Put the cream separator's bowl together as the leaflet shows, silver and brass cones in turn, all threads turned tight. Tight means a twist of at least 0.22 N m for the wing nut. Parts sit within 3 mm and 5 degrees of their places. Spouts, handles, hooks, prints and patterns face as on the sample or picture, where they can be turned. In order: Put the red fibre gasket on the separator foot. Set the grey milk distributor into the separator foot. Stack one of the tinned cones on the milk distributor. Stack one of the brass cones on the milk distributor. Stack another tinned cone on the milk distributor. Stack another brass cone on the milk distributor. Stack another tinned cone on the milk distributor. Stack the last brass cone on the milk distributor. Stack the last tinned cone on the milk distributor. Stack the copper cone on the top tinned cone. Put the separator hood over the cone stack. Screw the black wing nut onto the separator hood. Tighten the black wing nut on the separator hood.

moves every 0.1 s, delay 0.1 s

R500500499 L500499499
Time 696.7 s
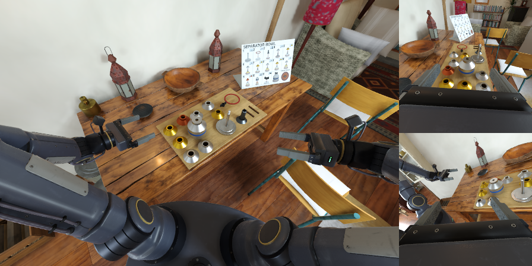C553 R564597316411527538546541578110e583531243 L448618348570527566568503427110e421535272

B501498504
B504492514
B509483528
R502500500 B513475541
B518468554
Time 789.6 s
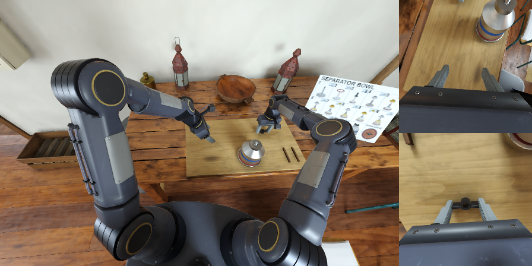C553 R595679387500600500401500490055e602591315 L515648358550586514526500404072e454541306

R485456482
R482452477
R481454475
R479456473499501500500e500466477
R477460471e499469477
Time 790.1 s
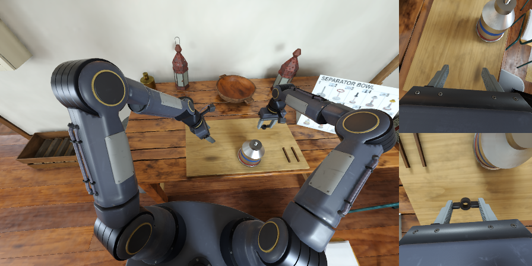C553 R588656377500600501400500490055e602572306 L516648358550586514526500403072e454541306

R475466466e498469475
R473472463e496471474
R470479461500500500500
R470488461
R475495467
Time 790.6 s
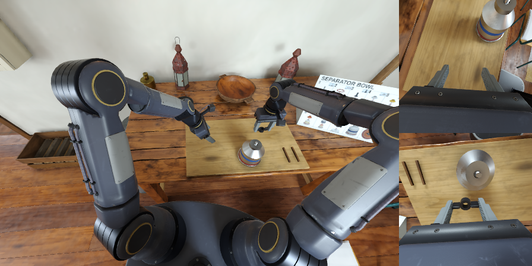C553 R574642359501600500400501491055e601556292 L516648358550586514526500403072e454541306

R483499477
R490500487
hold
hold
hold
R500502492
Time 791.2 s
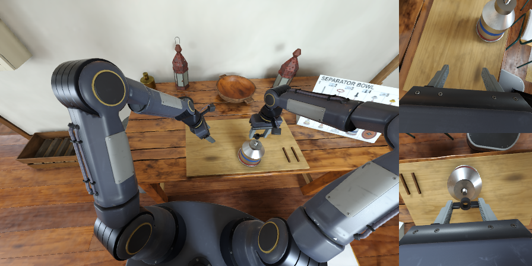C553 R568641351500600500400500491055e599550287 L516648358550586514526500404072e454541306

R501504486
R501505488
R501505494
R500507499
R500509499
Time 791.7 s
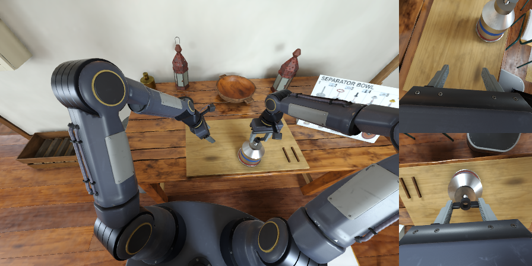C553 R569643347500600500400500491055e600549285 L516648358550586514526500404072e454541306

R499510499
R499510499
hold
R499501499
hold
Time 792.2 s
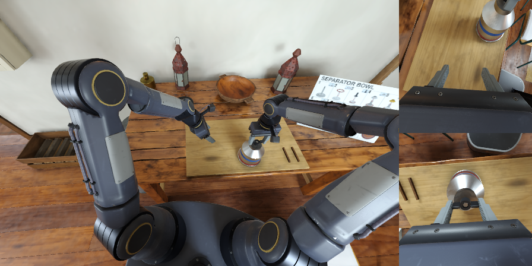C553 R569648347500600500400500491055e600551287 L516648358550586514526500404072e454541306

hold
R499500499500520500500e499500501
R499500499500539500500
R499500499500549500500
R499500499500549500500
